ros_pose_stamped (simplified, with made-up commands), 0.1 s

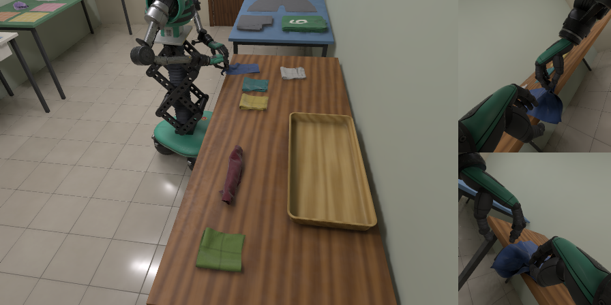R 297 -77 810, 42 32 -85, 68 51 53, 0, tips 15 45 121, 21 57 124, 4 57 124, -12 54 122, -28 55 109. L 264 23 810, 41 -31 -86, -68 52 -51, 37, tips 15 -21 124, 21 -73 126, 4 -73 125, -13 -73 122, -27 -75 109. Base. Camera 607 -1836 1680, -13 74 -66, 99 14 -3
right_pose: {position: {x: 0.2974, y: -0.0766, z: 0.8098}, orientation: {x: 0.431, y: 0.859, z: 0.247, w: 0.121}}
right_gripper: {position: 0.0000}
right_thumb: {thumb_x: 0.0149, thumb_y: 0.0446, thumb_z: 0.1210}
right_index: {index_x: 0.0206, index_y: 0.0566, index_z: 0.1244}
right_middle: {middle_x: 0.0042, middle_y: 0.0569, middle_z: 0.1238}
right_ring: {ring_x: -0.0123, ring_y: 0.0535, ring_z: 0.1216}
right_little: {little_x: -0.0278, little_y: 0.0554, little_z: 0.1091}
left_pose: {position: {x: 0.2639, y: 0.0226, z: 0.8098}, orientation: {x: -0.426, y: 0.865, z: -0.238, w: 0.118}}
left_gripper: {position: 0.0368}
left_thumb: {thumb_x: 0.0150, thumb_y: -0.0211, thumb_z: 0.1242}
left_index: {index_x: 0.0208, index_y: -0.0726, index_z: 0.1257}
left_middle: {middle_x: 0.0036, middle_y: -0.0731, middle_z: 0.1252}
left_ring: {ring_x: -0.0125, ring_y: -0.0733, ring_z: 0.1219}
left_little: {little_x: -0.0274, little_y: -0.0753, little_z: 0.1095}
base: {forward: 0.0000, left: 0.0000, turn_left: 0.000}

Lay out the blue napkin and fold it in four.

right_thumb: {thumb_x: 0.0166, thumb_y: 0.0515, thumb_z: 0.1181}
right_index: {index_x: 0.0202, index_y: 0.0503, index_z: 0.1222}
right_middle: {middle_x: 0.0043, middle_y: 0.0558, middle_z: 0.1233}
right_ring: {ring_x: -0.0124, ring_y: 0.0539, ring_z: 0.1216}
right_little: {little_x: -0.0277, little_y: 0.0558, little_z: 0.1092}
left_pose: {position: {x: 0.2616, y: 0.0396, z: 0.8123}, orientation: {x: -0.427, y: 0.867, z: -0.229, w: 0.116}}
left_gripper: {position: 0.0385}
left_thumb: {thumb_x: 0.0150, thumb_y: -0.0205, thumb_z: 0.1242}
left_index: {index_x: 0.0208, index_y: -0.0732, index_z: 0.1257}
left_middle: {middle_x: 0.0036, middle_y: -0.0732, middle_z: 0.1252}
left_ring: {ring_x: -0.0125, ring_y: -0.0734, ring_z: 0.1218}
left_little: {little_x: -0.0273, little_y: -0.0761, little_z: 0.1095}
base: {forward: 0.0000, left: 0.0002, turn_left: 0.000}
